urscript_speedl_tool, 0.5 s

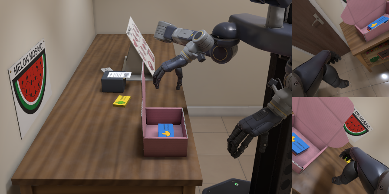R 88 548 1281, -15 99 3, -98 -14 -13, 74, tips 15 2 125, 21 91 126, 4 91 126, -12 92 122, -27 91 109. L 292 547 811, -3 100 0, 99 3 12, 76, tips 15 -2 124, 21 -92 126, 4 -93 126, -12 -93 122, -28 -94 107. Base. Camera 1464, 0 42 91, 100 1 0

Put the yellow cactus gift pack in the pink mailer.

speedl(in_tool([-0.159, 0.162, 0.038, 0.10, -0.03, 0.27]), a=5) # right
rq_move(55) # right
set_thumb([0.000, 0.000, 0.000]) # right
set_index([0.000, 0.000, 0.000]) # right
set_middle([0.000, 0.000, 0.000]) # right
set_ring([0.000, 0.000, 0.000]) # right
set_little([0.000, 0.000, 0.000]) # right
speedl(in_tool([0.001, -0.001, 0.000, 0.00, 0.00, 0.00]), a=5) # left
rq_move(53) # left
set_thumb([0.000, 0.000, 0.000]) # left
set_index([0.000, 0.000, 0.000]) # left
set_middle([0.000, 0.000, 0.000]) # left
set_ring([0.000, 0.000, 0.000]) # left
set_little([0.000, 0.000, 0.000]) # left
set_base([0.000, 0.000, 0.000])
